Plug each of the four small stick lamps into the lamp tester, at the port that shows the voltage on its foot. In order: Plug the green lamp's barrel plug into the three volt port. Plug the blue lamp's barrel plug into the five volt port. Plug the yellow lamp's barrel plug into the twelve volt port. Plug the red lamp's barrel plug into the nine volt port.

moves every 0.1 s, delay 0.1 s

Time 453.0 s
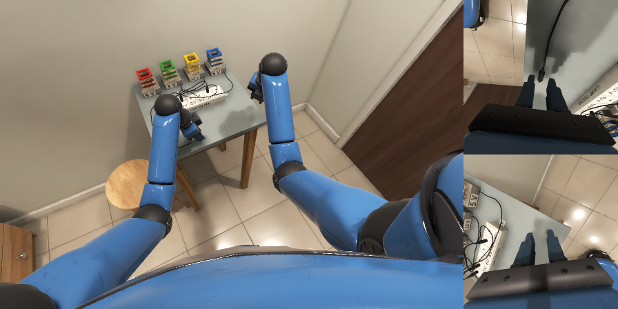C560 R525652399493591540587525457026e540634306 L468669368525594524455489588026e447640278

L500510500
L500505499
hold
hold
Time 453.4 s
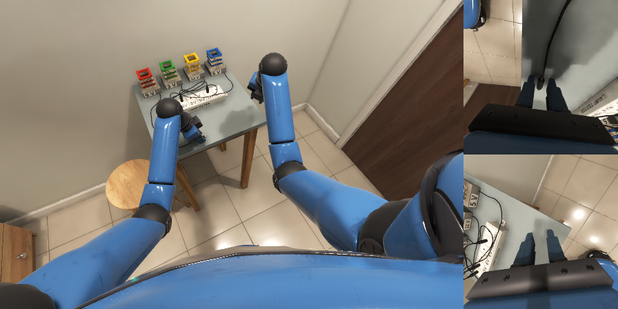C560 R525651400493591540587525457026e540634306 L468674368526594523455491589026e446640278

L500501500500500500474
hold
hold
hold
L500501500500500500500
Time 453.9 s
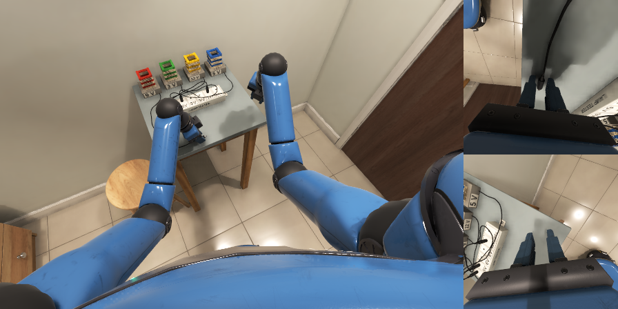C560 R525652400493591540587525457026e540634306 L468674368526594523455491589015e446640278

hold
hold
hold
L499492503500501501500
L498482506501503504500
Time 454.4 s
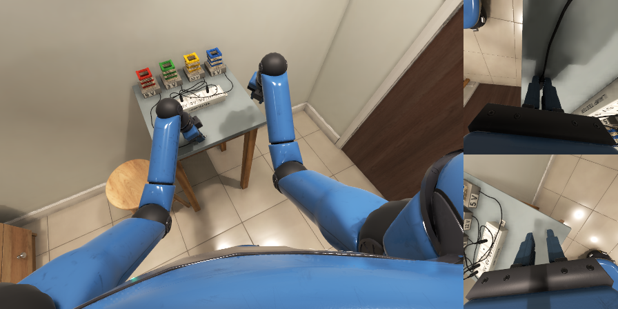C560 R525652400493591540587525457026e540634306 L468674368526594523455491589011e446640278

L496473511504507509500
L495469515506511515500
L494467520507515520500
L494468524508517523500
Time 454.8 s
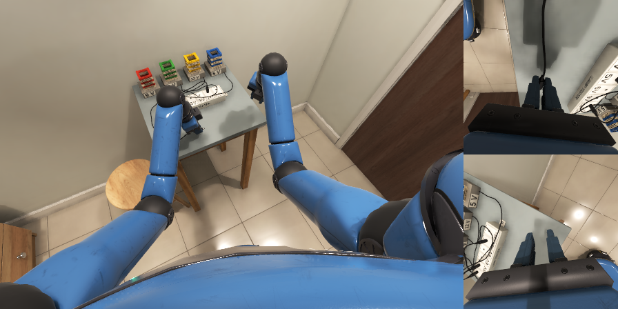C560 R525652399493591540587525457026e540634306 L467663373516595526467481592011e449636284

L494471526508517523500
L495474528508517523500
L496479529509518523500
L497483529509518523500
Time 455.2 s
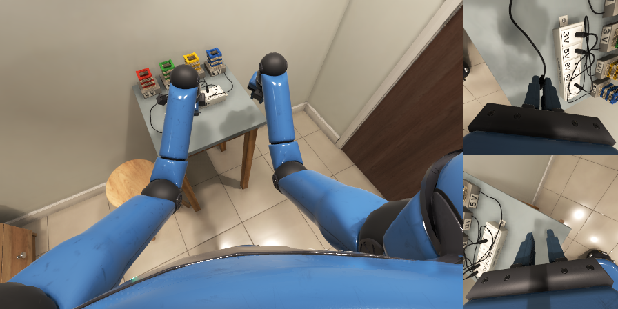C560 R525652399493591540587525457026e540634306 L464650384491593536502464593011e455629292

L498487528509517523500
L499492527509517523500
L500496526509518523500
L500500525509518523500
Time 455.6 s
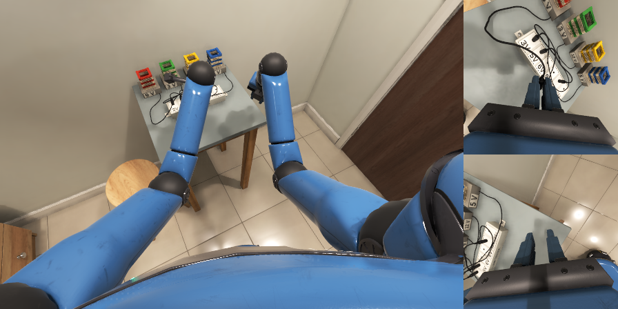C560 R525652399493591540587525457026e540634306 L463645397472580553540460582011e460626294

L501505524509518523500
L502507522509518523500
L503509520509518523500
L503512517509518522500
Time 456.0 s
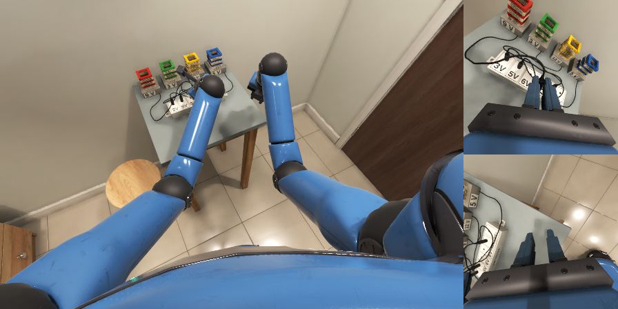C560 R525652399493591540587525457026e540634306 L464646408464560571573471562011e461627292

L503513515508517521500
L502513513508516520500
L500515513506512515500
L498517512504508509500
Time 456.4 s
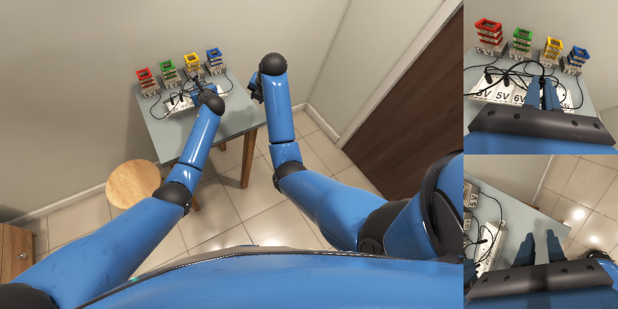C560 R525652399493591540587525457026e540634306 L465651415467539586592493538011e460631288

L498515510502504504500
L498513507
L499508503
L499503500
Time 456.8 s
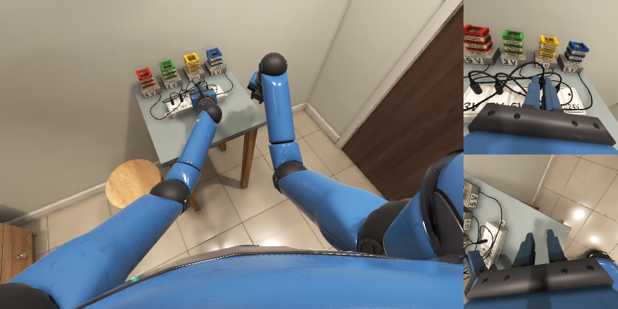C560 R525652399493591540587525457026e540634306 L464657420471533590595500531011e460629291

hold
hold
L500502500
L500505500
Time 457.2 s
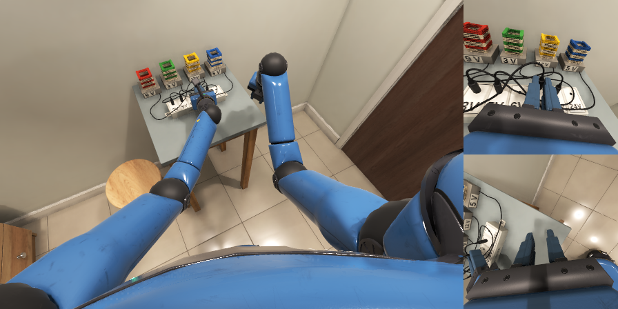C560 R525652399493591540587525457026e540634306 L464658420471533590595500531011e460629291

L501505499
L501505499
L500507500
L500510500
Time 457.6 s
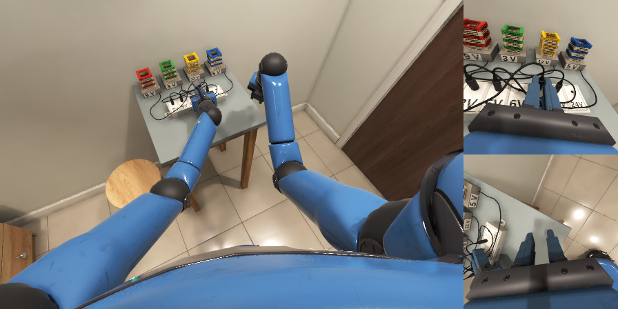C560 R525652399493591540587525457026e540634306 L464660420471533590595500531012e460628291

L500514500
L500517500
L500516500
L500512500
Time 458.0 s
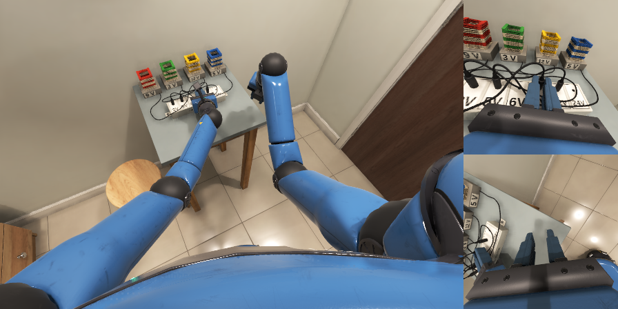C560 R525651400493591540587525457026e540635307 L464662421470531590595500531012e460627293

L500505500
L500499500
L500498500
hold
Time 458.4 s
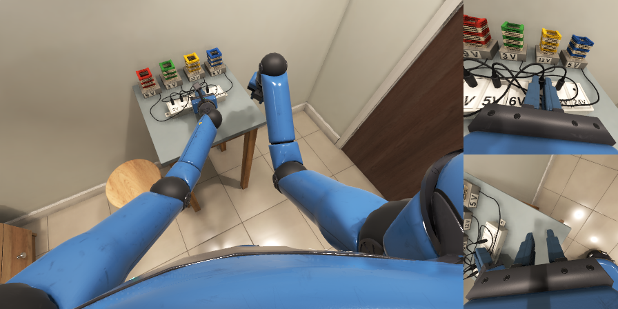C560 R525652400493591540587525457026e540634306 L464662420471532590595500531012e460628292

hold
hold
L500499500500500500515
L500501500
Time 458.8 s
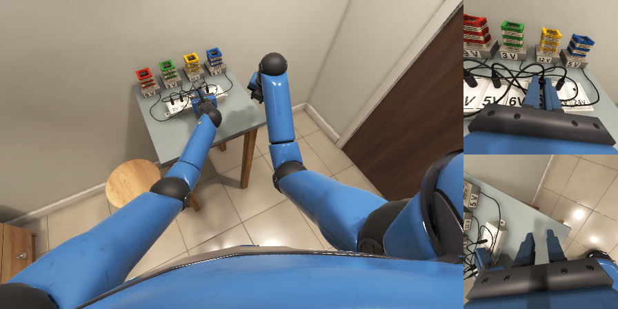C560 R525652399493591540587525457026e540634306 L464662420471533590595500531012e460628292

hold
hold
hold
hold
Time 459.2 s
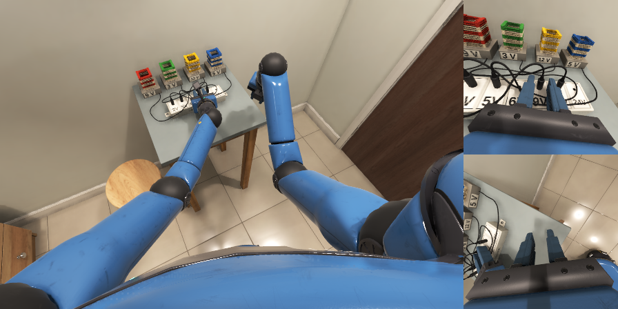C560 R525652399493591540587525457026e540634306 L464663420471533590595500531027e460628292

L500500499
hold
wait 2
L502497492
L504493482
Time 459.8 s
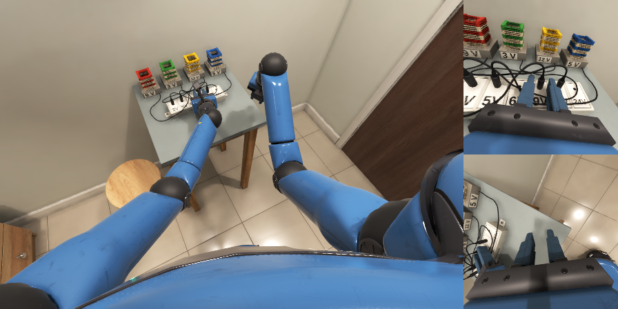C560 R525652399493591540587525457026e540634306 L464663420471533590595500531027e460628292

L504489474498499499500
L502486469495497498500
L498485465491494496500
L495484463487492494500
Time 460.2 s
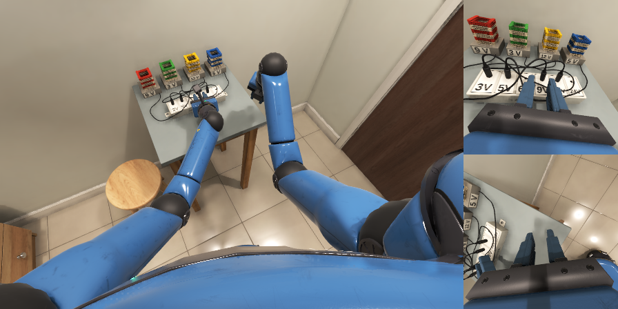C560 R525652400493591540587525457026e540634306 L465658410470537588594500533027e459636282

L492483462486492494500
L488482462486492494500
L487482466487492494500
L487484472490493496500
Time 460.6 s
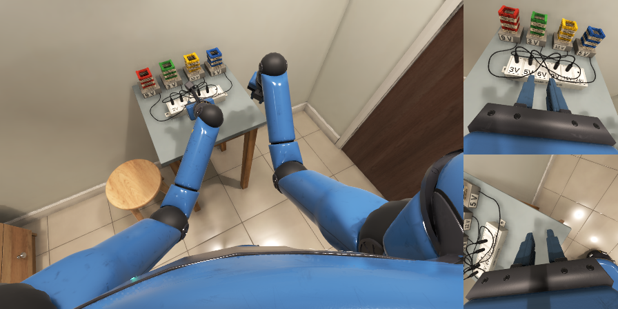C560 R525652399493591540587525457026e540634306 L462651393465556575590499543027e458640276

L488487480493495498500
L491491487496497499500
L495495493
hold
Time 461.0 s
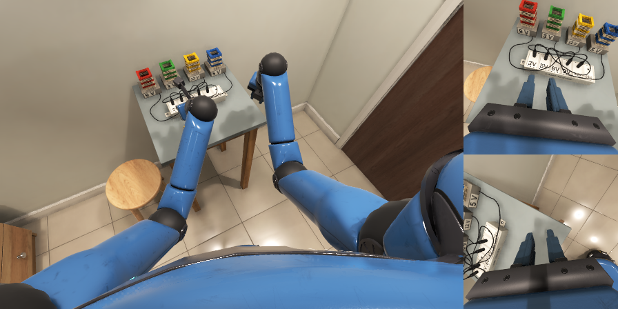C560 R525652400493591540587525457026e540634306 L458646384463565566587500549027e457640276

L499499500
hold
hold
hold
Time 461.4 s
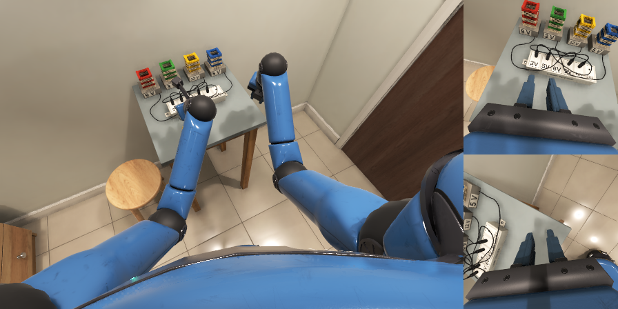C560 R525652399493591540587525457026e540634306 L457645383462566565587500550027e457640275

hold
hold
hold
hold
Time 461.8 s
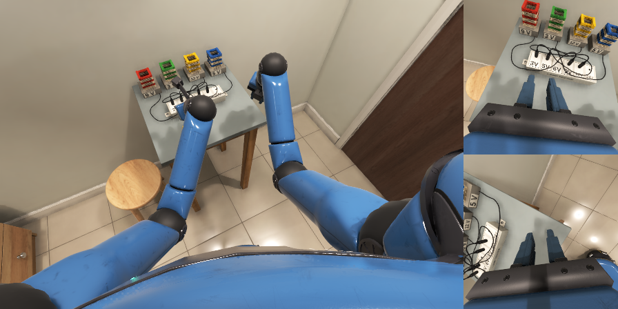C560 R525652399493591540587525457026e540634306 L457645383462566565587500550027e457640275

done
